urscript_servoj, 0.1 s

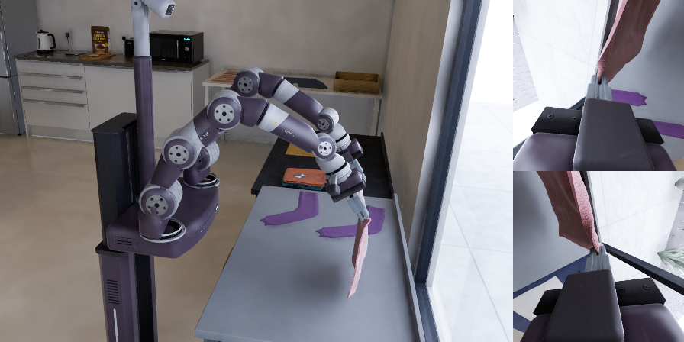R joints -9 23 11 82 -9 30 -75, 620 -121 1139, 57 0 -82, 82 1 57, 4. L joints -8 28 -2 91 -10 29 -74, 616 129 1144, 57 1 -82, -82 -1 -57, 4. Torso joints 729. Base. Camera 537 -1340 1723, -16 92 -37, 98 19 4
servoj([-0.1531, 0.3961, 0.1910, 1.4385, -0.1652, 0.5229, -1.3081]) # right
rq_move(244) # right
servoj([-0.1411, 0.4867, -0.0411, 1.5963, -0.1785, 0.5037, -1.2924]) # left
rq_move(243) # left
set_torso([0.729])
set_base([0.000, 0.000, 0.0000])

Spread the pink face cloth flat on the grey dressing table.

servoj([-0.1533, 0.3952, 0.1915, 1.4395, -0.1661, 0.5215, -1.3093]) # right
rq_move(255) # right
servoj([-0.1412, 0.4854, -0.0405, 1.5982, -0.1802, 0.5008, -1.2922]) # left
rq_move(251) # left
set_base([0.000, 0.000, -0.0001])
